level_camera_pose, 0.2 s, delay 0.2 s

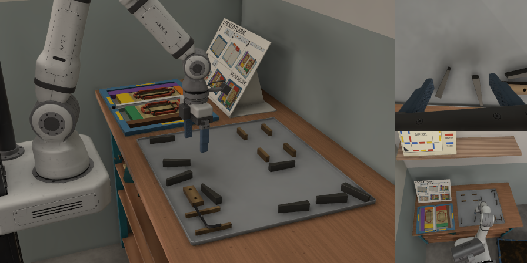R -9 593 1181, -1 100 1, 45 1 -89, 88. Base. Camera 692, 0 43 90, 100 1 0
R498648545499600501545501411088 B500500500

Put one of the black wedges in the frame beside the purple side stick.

R505649521499600500546501411088
